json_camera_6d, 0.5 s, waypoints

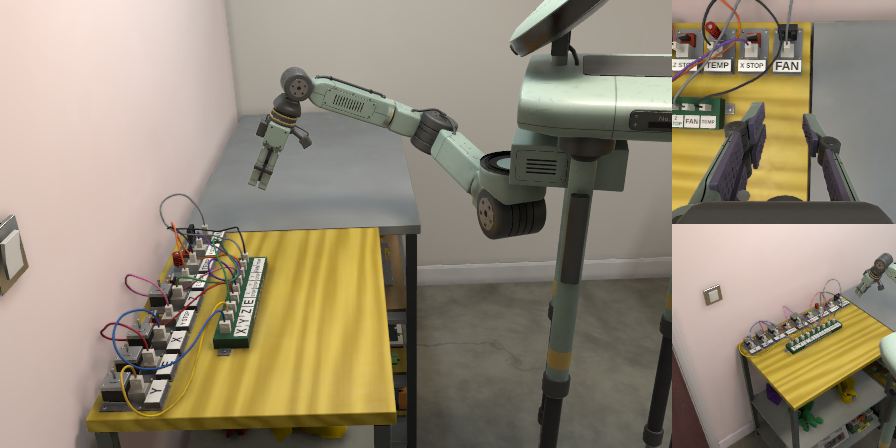R -186 -115 1672, -38 86 34, 0 -37 93, 41. Base. Camera 754, -5 -91 -42
{"arm": {"position": [-0.186, -0.115, 1.672], "rotation": [-0.924, -0.353, -0.145, -0.005, -0.369, 0.929], "gripper": 0.041}, "base": [0.000, 0.000, 0.000]}

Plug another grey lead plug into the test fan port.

{"arm": {"position": [-0.116, -0.131, 1.670], "rotation": [-0.987, -0.155, -0.048, 0.000, -0.293, 0.956], "gripper": 0.070}, "base": [0.000, 0.000, 0.000]}
